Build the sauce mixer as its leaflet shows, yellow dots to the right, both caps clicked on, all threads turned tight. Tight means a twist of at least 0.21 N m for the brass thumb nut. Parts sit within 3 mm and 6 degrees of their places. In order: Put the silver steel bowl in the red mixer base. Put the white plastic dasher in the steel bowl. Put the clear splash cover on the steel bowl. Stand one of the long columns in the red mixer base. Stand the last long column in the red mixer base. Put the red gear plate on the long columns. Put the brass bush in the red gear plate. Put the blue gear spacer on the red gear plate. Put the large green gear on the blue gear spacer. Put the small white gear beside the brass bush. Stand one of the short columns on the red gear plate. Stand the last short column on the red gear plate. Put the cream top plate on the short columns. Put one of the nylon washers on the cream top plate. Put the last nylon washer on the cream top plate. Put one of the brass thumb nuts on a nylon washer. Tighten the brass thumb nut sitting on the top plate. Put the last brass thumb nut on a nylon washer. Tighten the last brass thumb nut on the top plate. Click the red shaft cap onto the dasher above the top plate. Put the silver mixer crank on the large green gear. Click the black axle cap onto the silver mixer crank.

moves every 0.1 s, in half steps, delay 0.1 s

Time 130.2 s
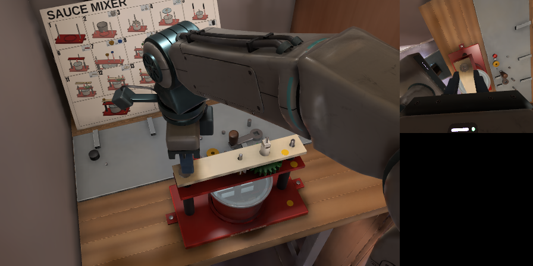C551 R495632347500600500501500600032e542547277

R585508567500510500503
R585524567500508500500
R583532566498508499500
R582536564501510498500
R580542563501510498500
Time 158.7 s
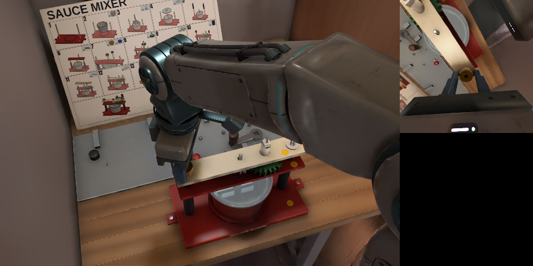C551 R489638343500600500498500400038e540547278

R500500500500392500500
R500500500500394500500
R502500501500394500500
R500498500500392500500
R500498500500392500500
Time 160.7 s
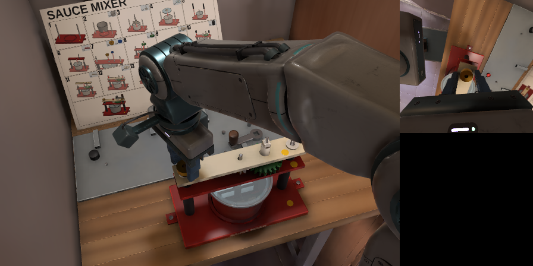C551 R489638343500600500430501571038e540547279

R500500500502392501500
R500500500500400500500
R500500500500438500500
R500500500500478500500
hold
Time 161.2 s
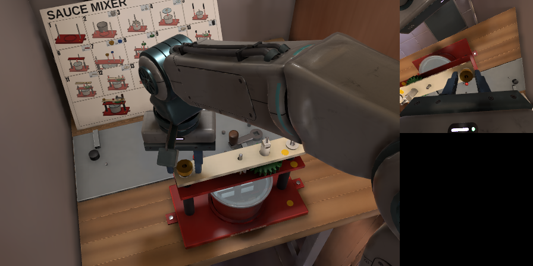C551 R489638343500600500400500501038e540547278

R499500502500500500462
hold
hold
hold
R500500500500508500500
R500500500500546500500
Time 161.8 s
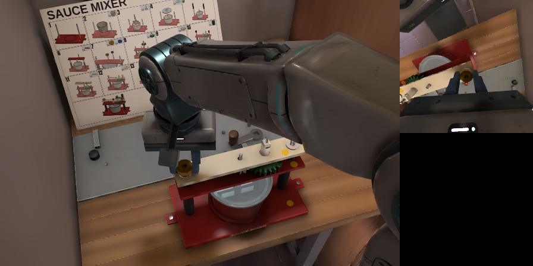C551 R489638343500600500400500501029e540547278

R500500500500586500500
R500500500500604500500
R500500500500606500500
R500500500500606500500
R500500500500608500500
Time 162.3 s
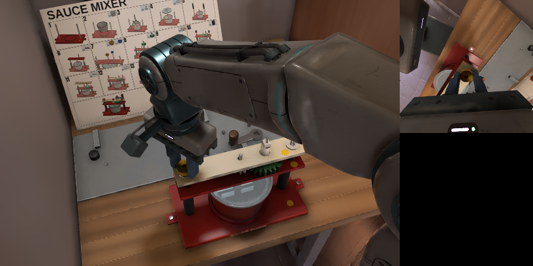C551 R489638343500600500433500574029e540547278

R500500500500608500500
R500500500500608500500
R500500500500608500500
R500500500500608500500
R500500500500608500500
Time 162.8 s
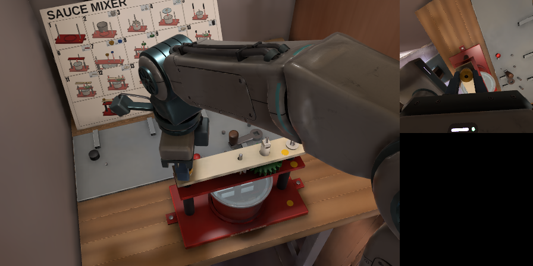C551 R489638343500600500527500596029e540547278

R500500500500608500500
R500500500500606500500
R500500500500606500500
R500500500500608500500
R500500500500608500500
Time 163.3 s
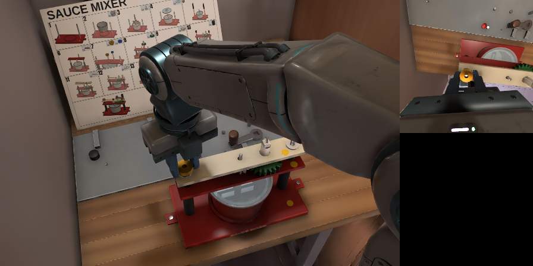C551 R489639343500600500596500528029e540547278

R500500500500608500500
R500500500500608500500
R500500500500608500500
R500500500500608500500
R500500500500608500500
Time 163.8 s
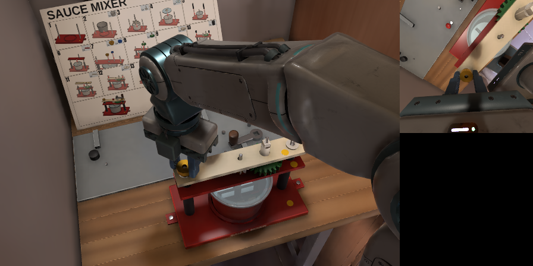C551 R489639343500600500581500442029e540547278

R500500500500606500500
R500500500500606500500
R500500500500608500500
R500500500500608500500
R500500500500600500500
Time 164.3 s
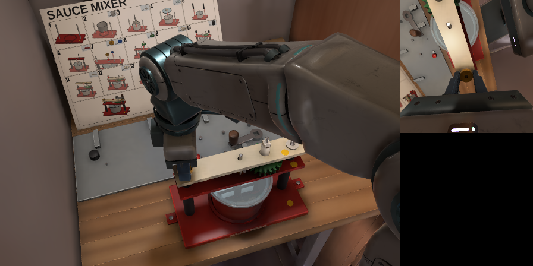C551 R489639343500600500484500401029e540547278

R500500500500564500500
hold
hold
hold
R500500500500500500510
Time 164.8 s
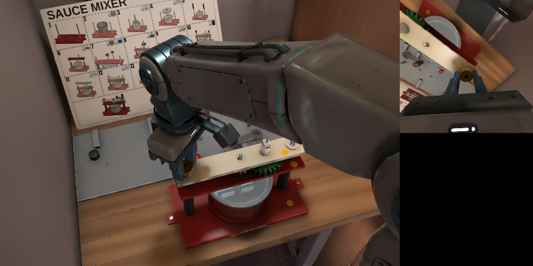C551 R489639343500600500449500414029e540547278

R500500500500500500509
hold
hold
R500500500500476500500
R500500500500432500500
R500500500500402500500
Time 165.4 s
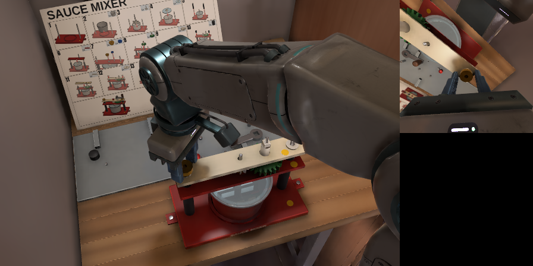C551 R489639343500600500461500408038e540547278

R500500500500394500500
R500500500500394500500
R500500500500392500500
R500500500500392500500
R500500500500392500500
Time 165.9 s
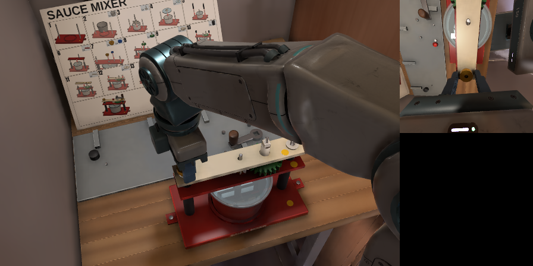C551 R489639343500600500556500417038e540547278

R500500500500394500500
R500500500500394500500
R500498500500392500500
R502498501500392500500
R502500501500392500500
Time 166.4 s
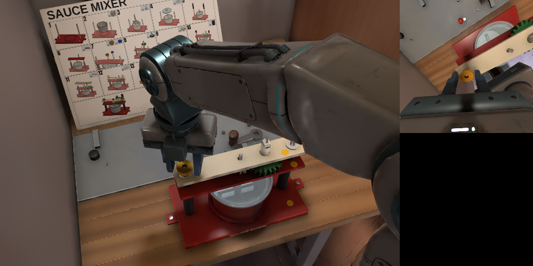C551 R489639343500600500600500503038e540547278

R500500500500392500500
R500500500500392500500
R500500500500394500500
R500500500500394500500
R500500500501392498500
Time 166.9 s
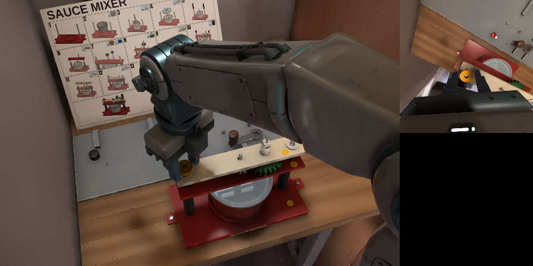C551 R489639343500600500551500586038e540547279

R500500500501392498500
R500500500500392500500
R500500500500392500500
R502500501500392500500
R500500500500394500500
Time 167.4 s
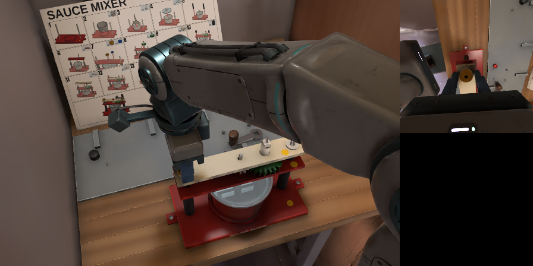C551 R489639343500600500463500593038e540547279

R500500500500394500500
R500500500500392500500
R501500498500392500500
R500500500500416500500
R500500500500460500500
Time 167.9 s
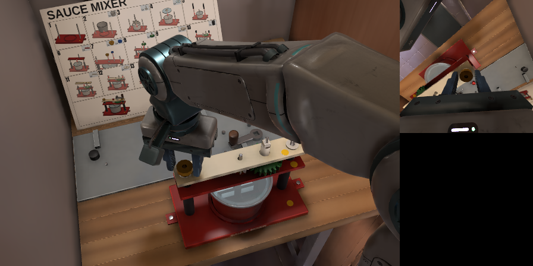C551 R489639343500600500401500511038e540547279

R500500500500490500500
hold
R500498500500500500462
hold
hold
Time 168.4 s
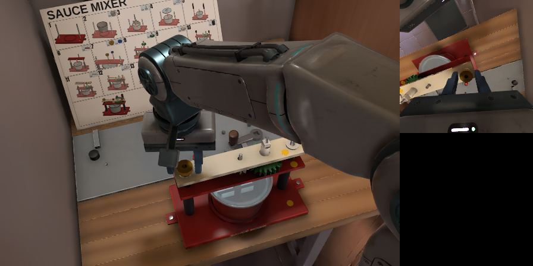C551 R489639343501600500400501500027e540547279

R500500500
R500500500502526501500
R500500500500568500500
R500500500500596500500
R500500500500606500500
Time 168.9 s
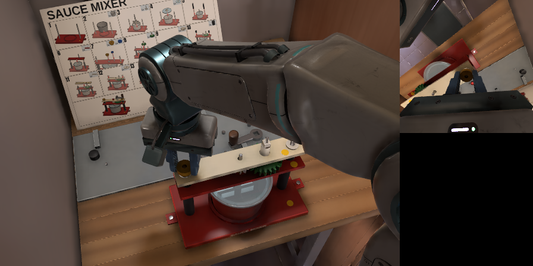C551 R489639343500600500409500542027e540547278

R500500500500608500500
R500500500500608500500
R500500500500608500500
R500500500500608500500
R500500500500608500500
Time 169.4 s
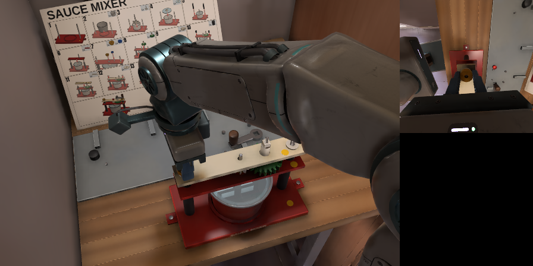C551 R489639343500600500487500599027e540547279

R500500500500608500500
R500500500500608500500
R500500500500606500500
R500500500500606500500
R500500500500608500500
